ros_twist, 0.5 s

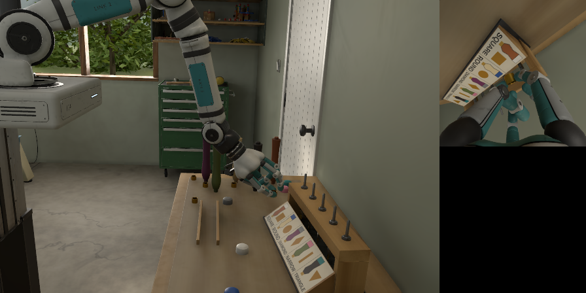R 676 184 983, 72 -7 -69, 69 -7 72, 38, tips 0 28 100, 17 -5 148, 16 22 146, -16 22 146, -16 -6 148. Base. Camera 494 -889 1418, 1 96 -27, 100 -1 3

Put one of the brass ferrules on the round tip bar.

twist: {linear: {x: 0.162, y: -0.112, z: 0.151}, angular: {x: 0.00, y: 0.01, z: 0.15}}
gripper: {position: 0.038}
thumb: {thumb_x: 0.000, thumb_y: 0.000, thumb_z: 0.000}
index: {index_x: 0.000, index_y: 0.000, index_z: 0.000}
middle: {middle_x: 0.000, middle_y: 0.000, middle_z: 0.000}
ring: {ring_x: 0.000, ring_y: 0.000, ring_z: 0.000}
little: {little_x: 0.000, little_y: 0.000, little_z: 0.000}
cmd_vel: {linear: {x: 0.000, y: 0.000}, angular: {z: 0.000}}
